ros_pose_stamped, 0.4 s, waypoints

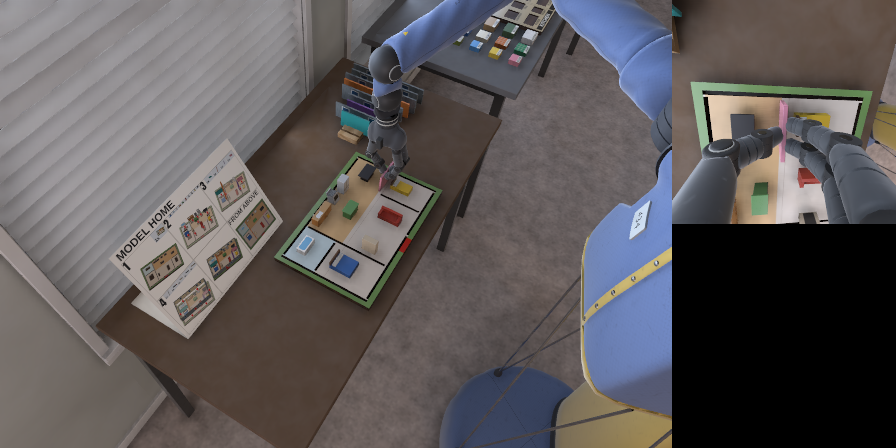R 641 -442 79, -9 5 -99, -95 28 10, 0, tips 0 -12 176, 15 10 177, -15 10 178. Base. Camera 526 592 1285, 14 -55 -82, -97 -26 1
pose: {position: {x: 0.6412, y: -0.4416, z: 0.0789}, orientation: {x: 0.597, y: -0.800, z: -0.047, w: 0.023}}
gripper: {position: 0.0000}
thumb: {thumb_x: 0.0000, thumb_y: -0.0118, thumb_z: 0.1757}
index: {index_x: 0.0152, index_y: 0.0102, index_z: 0.1774}
middle: {middle_x: -0.0152, middle_y: 0.0104, middle_z: 0.1775}
base: {forward: 0.0000, left: 0.0000, turn_left: 0.000}

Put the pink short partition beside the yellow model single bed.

pose: {position: {x: 0.6411, y: -0.4408, z: 0.0755}, orientation: {x: 0.597, y: -0.801, z: -0.040, w: 0.033}}
gripper: {position: 0.0005}
thumb: {thumb_x: 0.0000, thumb_y: 0.0137, thumb_z: 0.1618}
index: {index_x: 0.0152, index_y: -0.0083, index_z: 0.1683}
middle: {middle_x: -0.0152, middle_y: -0.0095, middle_z: 0.1683}
